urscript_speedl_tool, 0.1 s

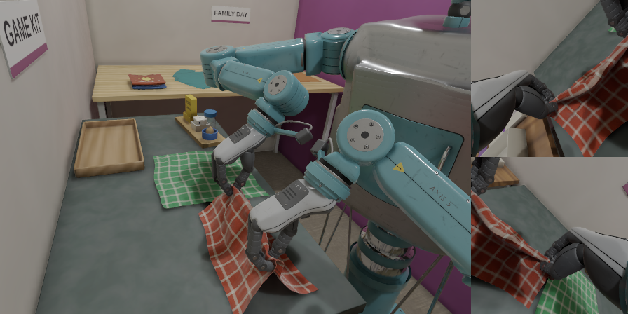R 11 340 505, -1 100 2, -94 -1 -33, 0, tips 17 36 123, 21 50 124, 5 44 124. L 74 340 323, 0 100 -3, 94 1 33, 0, tips 17 -43 123, 22 -55 125, 4 -52 124. Base. Camera 425, 3 46 89, 100 -7 0

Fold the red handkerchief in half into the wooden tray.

speedl(in_tool([0.031, 0.072, -0.167, -0.01, 0.00, -0.04]), a=5) # right
rq_move(255) # right
set_thumb([0.000, 0.000, 0.000]) # right
set_index([0.000, 0.000, 0.000]) # right
set_middle([0.000, 0.000, 0.000]) # right
speedl(in_tool([-0.050, -0.069, -0.169, 0.00, 0.00, -0.09]), a=5) # left
rq_move(255) # left
set_thumb([0.000, 0.000, 0.000]) # left
set_index([0.000, 0.000, 0.000]) # left
set_middle([0.000, 0.000, 0.000]) # left
set_base([0.000, 0.000, 0.00])
